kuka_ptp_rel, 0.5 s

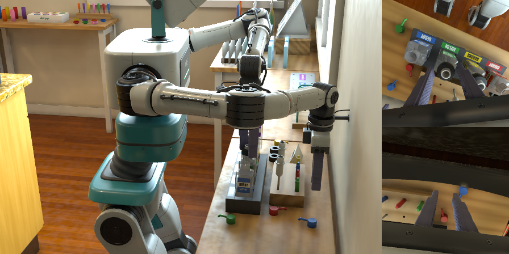R joints 95 29 -101 82 -85 82 -123, 528 -151 107, 0 0 -100, -8 -100 0, 32. L joints 106 5 -101 104 104 -78 123, 335 -44 150, 0 0 -100, -45 89 1, 51. Torso joints 362. Base. Camera 350 -1473 815, -12 92 -38, 99 12 -2

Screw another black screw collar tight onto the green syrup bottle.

L: PTP_REL {A1 2.22, A2 -0.56, A3 -2.03, A4 -0.23, A5 2.09, A6 2.17, A7 26.04}
L: GRIP(30.5)
